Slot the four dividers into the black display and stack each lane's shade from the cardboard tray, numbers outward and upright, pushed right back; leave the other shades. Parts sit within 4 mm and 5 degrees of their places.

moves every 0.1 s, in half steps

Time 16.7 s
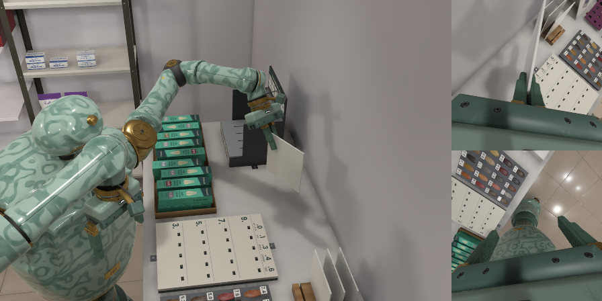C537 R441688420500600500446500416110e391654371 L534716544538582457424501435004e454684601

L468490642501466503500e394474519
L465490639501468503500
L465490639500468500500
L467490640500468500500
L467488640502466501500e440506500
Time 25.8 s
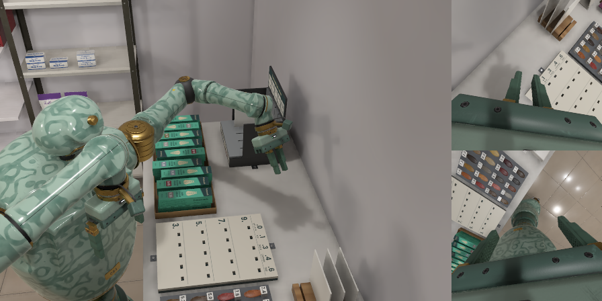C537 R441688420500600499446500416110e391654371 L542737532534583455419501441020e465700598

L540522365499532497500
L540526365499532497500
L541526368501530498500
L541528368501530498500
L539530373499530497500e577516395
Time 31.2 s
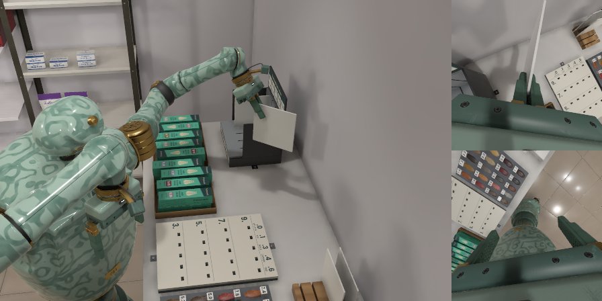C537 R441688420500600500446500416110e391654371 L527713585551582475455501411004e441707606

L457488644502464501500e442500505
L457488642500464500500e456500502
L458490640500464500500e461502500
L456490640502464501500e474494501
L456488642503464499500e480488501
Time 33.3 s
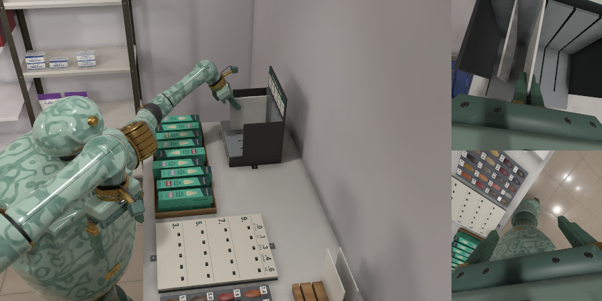C537 R441688420500600500446500416110e391655371 L508750655558581509514501401004e428728602

L500498500
L507502498
L516506498501498498500
L519508496
L516506498
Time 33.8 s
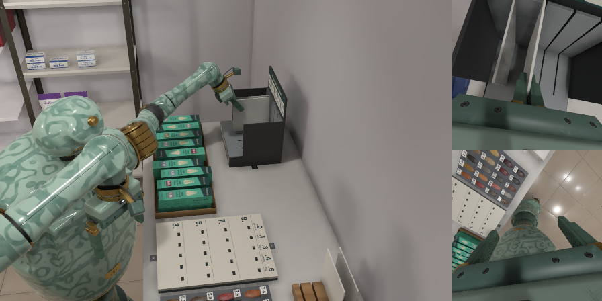C537 R441688420500600500446500416110e391655371 L511752655558581510515501401004e429728602

L511504498
L509500499
L505498498
hold
L504498495
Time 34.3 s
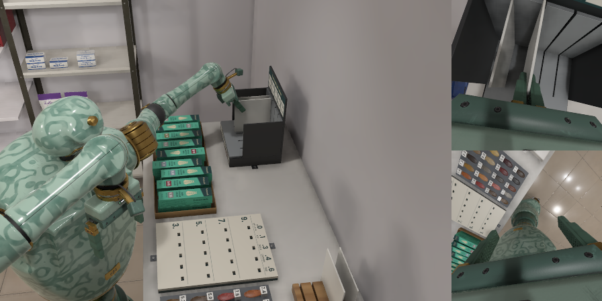C537 R441688420500600500446500416110e392655371 L513753654557581510516502401004e431728602

L505498493
L505498493
L504498495
L507500498499502497500
L510502502500502500500
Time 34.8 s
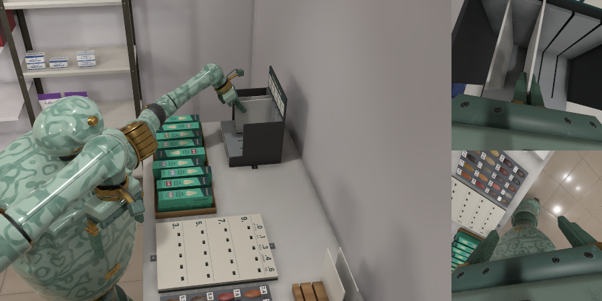C537 R441688420500600500446500416110e391655371 L514753654557581510516501401004e431728602

L508504501499502502500
L506506500
L504506501500500500500
L502504501e505506498
L500502504e506510496
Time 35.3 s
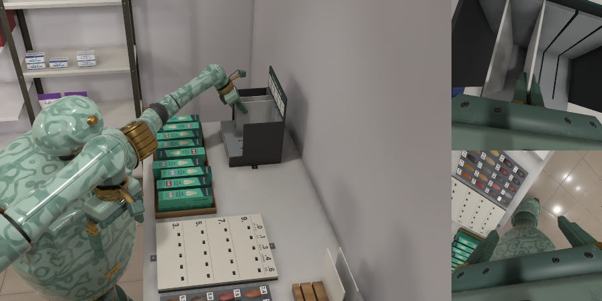C537 R441688420500600500446500416110e391654371 L515754654556582510515501401004e433728602

L500502506e505506498
L499502508
L498502510
L500504504
L501504496
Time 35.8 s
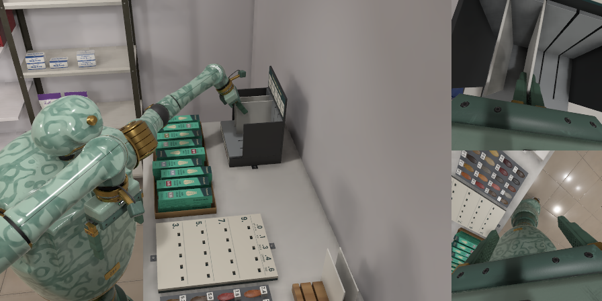C537 R441688420500600500446500416110e391654371 L515755654556582509515501401004e434728602

L501508498
L500508500500500500500
L499506502
hold
L499502502
hold
L499504502500500500516
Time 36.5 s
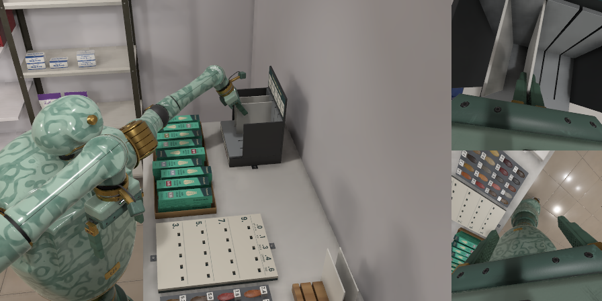C537 R441688420500600500446500416110e391654371 L515756654556582509515501401004e434729602

hold
hold
hold
hold
hold
L498496499
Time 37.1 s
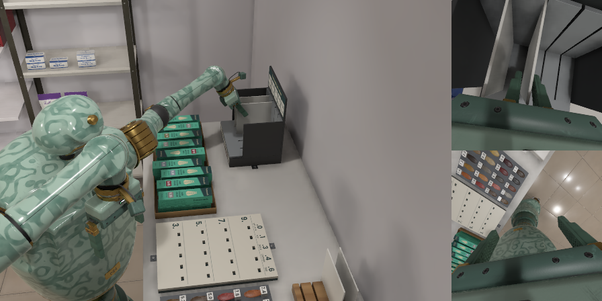C537 R441688420500600500446500416110e391654371 L515757654556582509515501401020e434729602

L488482498
L476466495
L460442493
L449424489
L454422474500504500500e459476506
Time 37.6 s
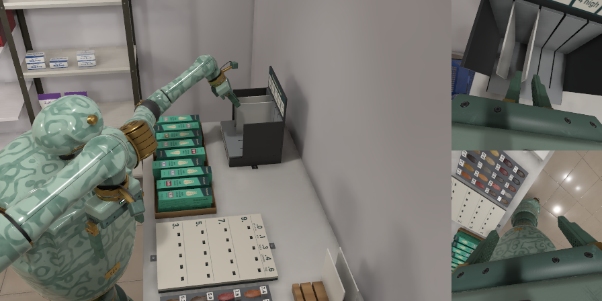C537 R441688420500600500446500416110e392654371 L506742652556582510515502401020e426725603

L469430458500510500500e470476505
L496448434500518500500e476484501
L519466408498524499500e490488503
L539480384497530501500e499492502
L550488367499534502500e514494503
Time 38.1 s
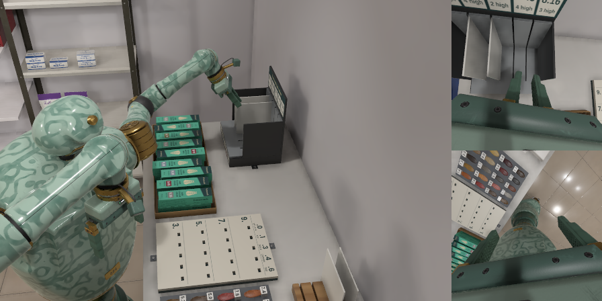C537 R441688420500600500446500416110e391654371 L510732628557582499495502400020e421721604

L552492361500536500500e525498503
L553494360498536499500e533494504
L553496360497536501500e545490505
L553498360497538501500e559490504
L553500360498538499500e564490501
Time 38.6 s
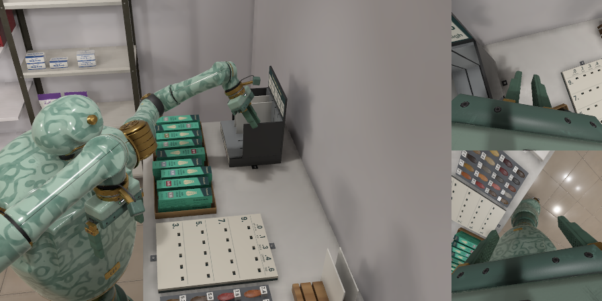C537 R441688420500600500446500416110e391654371 L525731591553583480462502408020e431719605

L553504360498536499500e572488498
L553506358500536500500e579482494
L552508361500536500500e586478488
L550510361498536499500e588474483
L550512361498536499500e591470475
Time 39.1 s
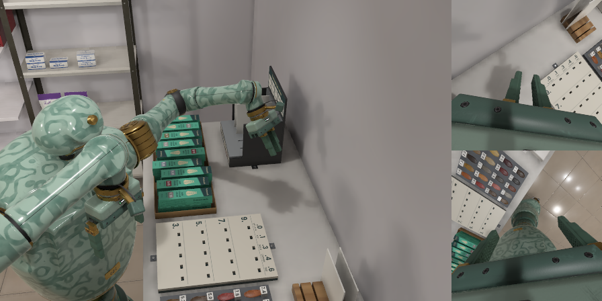C537 R441688420500600499446500416110e391654371 L539734553542583463433501425020e453713603

L551516363498536499500
L551518363499534497500
L551522363501534498500
L550522365501534498500
L548524366499534497500
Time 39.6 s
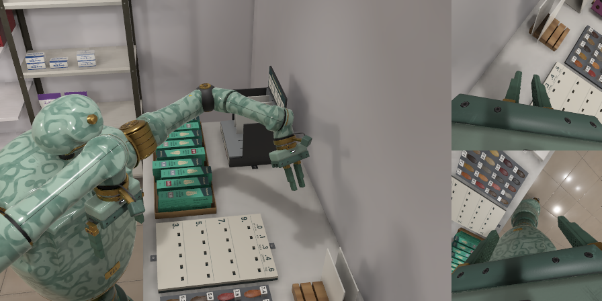C537 R441688420500600499446500416110e391654371 L552739519529583453414501448020e480700589

L548528366499534497500
L550530367499534497500
L548532371499534497500
L541530383499530497500
L533526404499524497500e545506395
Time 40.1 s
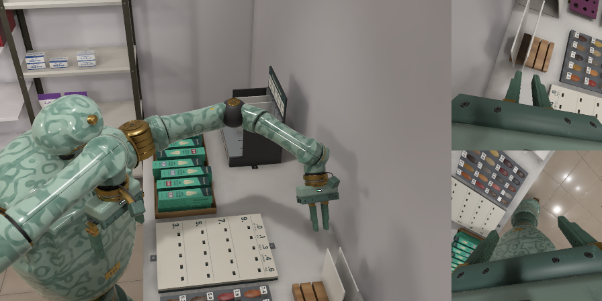C537 R441688420500600499446500416110e391654371 L566749482511583445402500481020e502696559

L524518432499516497500
L517508457499510497500
L508502480
hold
hold
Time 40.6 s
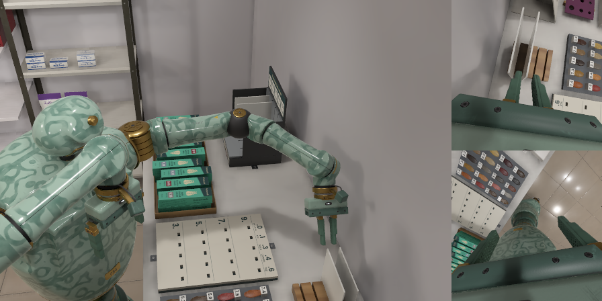C537 R441688420500600500446500416110e391654371 L569751474508583444401501487020e507698546

hold
L500516489
L501534477499500502500
L502548467
L506552464
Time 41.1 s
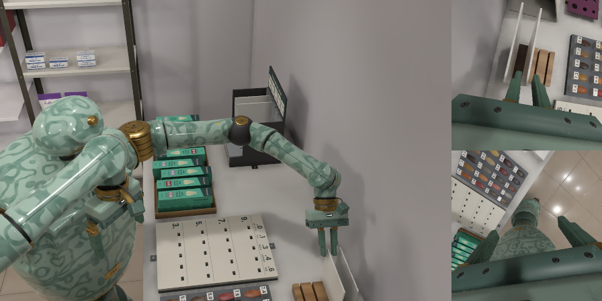C537 R441688420500600500446500416110e391654371 L569759468507583444401500487020e508701542

L503546469
L501534477
L501518487
L501504496500500500480
L498500499
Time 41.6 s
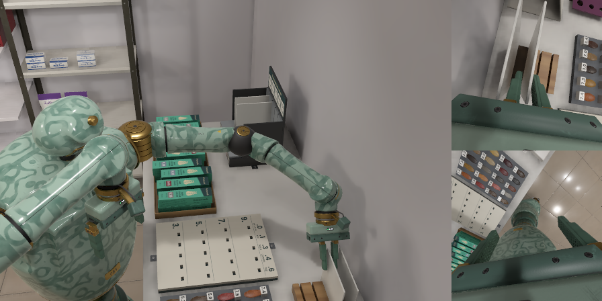C537 R441688420500600500446500416110e391654371 L570766464507583444401500487004e508706535

L498500499
hold
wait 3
L500480500
L499458502
L497432507
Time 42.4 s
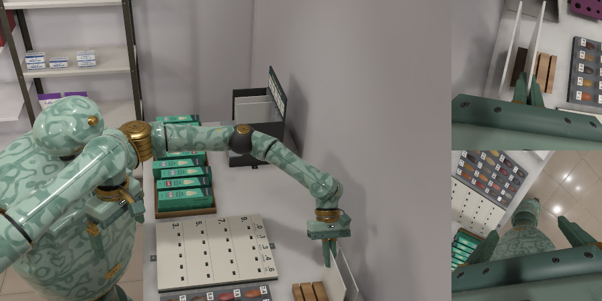C537 R441688420500600500446500416110e391654371 L570762464507583444401500487004e508704536

L495408517
L494388532e494444532
L493378545
L487382561500496500500
L480394578500490500500
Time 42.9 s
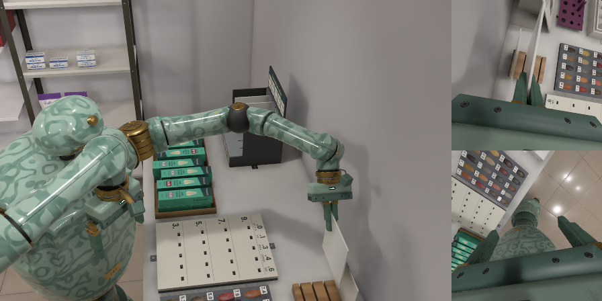C537 R441688420500600500446500416110e391654371 L569736472508583444401500486004e506690547

L470422600500480500500
L460448620499472502500
L453468632499466502500
L451482637499464502500
L448488639499462502500
